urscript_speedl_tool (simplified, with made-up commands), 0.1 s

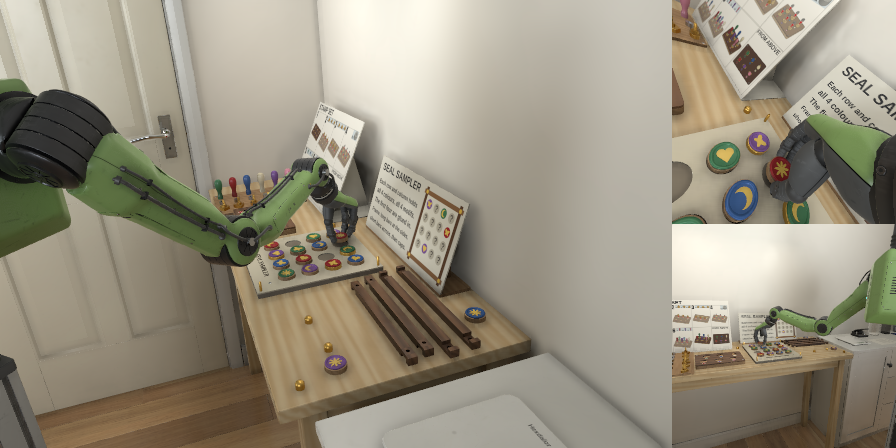R -24 521 1175, 0 100 0, 65 0 76, 32, tips 14 21 124, 24 68 125, 6 68 125, -11 43 56. Base. Camera 561, -3 39 92, 100 7 0

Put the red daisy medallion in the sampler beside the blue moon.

speedl(in_tool([-0.002, 0.002, 0.027, 0.00, 0.00, 0.00]), a=5)
rq_move(207)
set_thumb([0.000, 0.000, 0.000])
set_index([0.000, 0.000, 0.000])
set_middle([0.000, 0.000, 0.000])
set_ring([0.000, 0.000, 0.000])
set_base([0.000, 0.000, 0.00])
